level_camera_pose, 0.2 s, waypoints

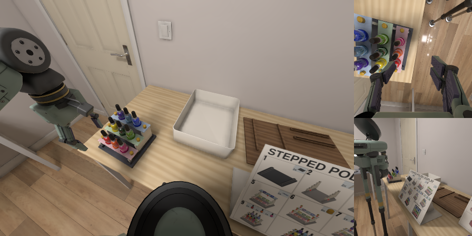R -285 316 224, 0 100 -1, -25 -1 -97, 75. Base. Camera 1348, 0 73 69, 100 0 0
R429579306500600499475499403075 B500500500

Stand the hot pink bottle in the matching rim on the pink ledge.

done
